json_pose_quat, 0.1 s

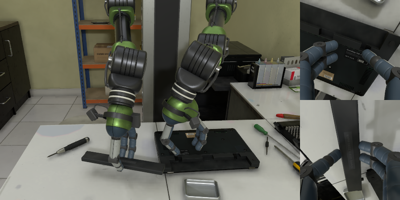R 791 -207 55, -4 2 -100, -94 33 4, 27, tips 0 -22 145, 12 22 146, -12 22 147. L 740 -40 53, -5 21 -98, 21 -95 -21, 40, tips 0 29 145, 12 -28 146, -12 -28 146. Camera 1342 -179 455, -91 6 -40, 7 100 1
{"right": {"position": [0.791, -0.207, 0.055], "rotation": [0.011, 0.579, -0.815, -0.017], "gripper": 0.027, "thumb": [0.000, -0.022, 0.145], "index": [0.012, 0.022, 0.146], "middle": [-0.012, 0.022, 0.147]}, "left": {"position": [0.740, -0.040, 0.053], "rotation": [0.107, -0.989, -0.106, 0.013], "gripper": 0.040, "thumb": [0.000, 0.029, 0.145], "index": [0.012, -0.028, 0.146], "middle": [-0.012, -0.028, 0.146]}}

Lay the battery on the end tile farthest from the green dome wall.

{"right": {"position": [0.790, -0.240, 0.038], "rotation": [0.011, 0.566, -0.824, -0.015], "gripper": 0.012, "thumb": [0.000, -0.004, 0.138], "index": [0.012, 0.008, 0.141], "middle": [-0.012, 0.006, 0.141]}, "left": {"position": [0.741, -0.044, 0.043], "rotation": [0.104, -0.989, -0.106, 0.011], "gripper": 0.041, "index": [0.012, -0.029, 0.147], "middle": [-0.012, -0.029, 0.147]}}
